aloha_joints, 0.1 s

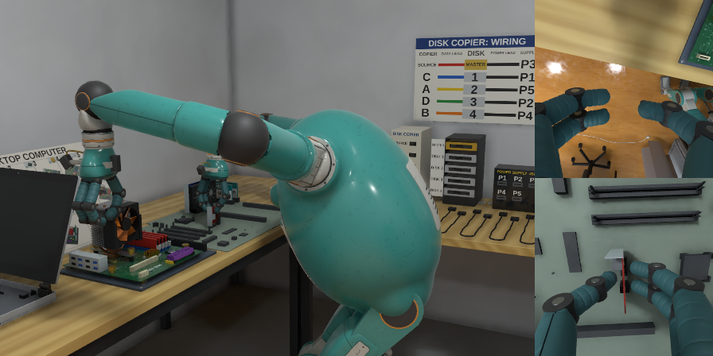R joints 88 79 -52 134 -89 86 -85, 396 -185 61, 7 12 -99, 95 -31 3, 14, tips 0 -16 146, 12 15 146, -12 15 146. L joints 138 111 -98 99 -74 100 -83, 425 486 195, 0 0 -100, -15 -99 0, 27, tips 0 23 129, 12 -21 130, -12 -22 130. Torso joints 378. Base. Camera -87 1540 500, 18 -97 -19, -98 -18 -1
[2.403, 1.940, -1.704, 1.732, -1.290, 1.749, -1.440, 0.21, 0.000, 0.023, 0.129, 0.012, -0.021, 0.130, -0.012, -0.022, 0.130, 1.539, 1.378, -0.899, 2.346, -1.545, 1.504, -1.492, 0.11, 0.000, -0.016, 0.146, 0.012, 0.015, 0.146, -0.012, 0.015, 0.146, 0.378, 0.000, 0.000, 0.000]

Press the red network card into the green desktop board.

[2.403, 1.940, -1.704, 1.732, -1.290, 1.749, -1.440, 0.22, 0.000, 0.023, 0.129, 0.012, -0.021, 0.130, -0.012, -0.021, 0.130, 1.537, 1.380, -0.898, 2.348, -1.545, 1.503, -1.492, 0.09, 0.000, -0.014, 0.145, 0.012, 0.013, 0.146, -0.012, 0.013, 0.146, 0.378, 0.000, 0.000, 0.000]
